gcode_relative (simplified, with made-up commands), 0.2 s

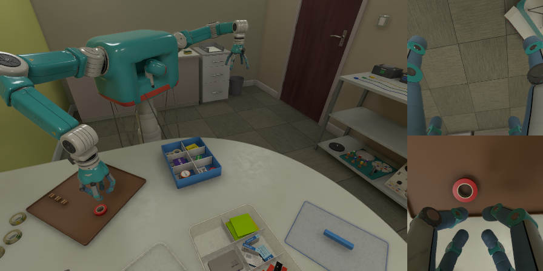R 391 -547 95, 0 0 -100, 62 78 0, 27, tips 0 -20 123, 20 0 123, 0 20 123, -20 0 123. L 363 455 276, 0 0 -100, 0 -100 0, 126, tips 0 73 123, 73 0 123, 0 -73 123, -73 0 123. Base. Camera 937 -741 645, -47 68 -56, 82 57 0

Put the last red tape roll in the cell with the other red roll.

T1 G91 G1 X-3.0 Y-5.5 Z-2.3 A0.1 B0.1 C0.5 S26.8
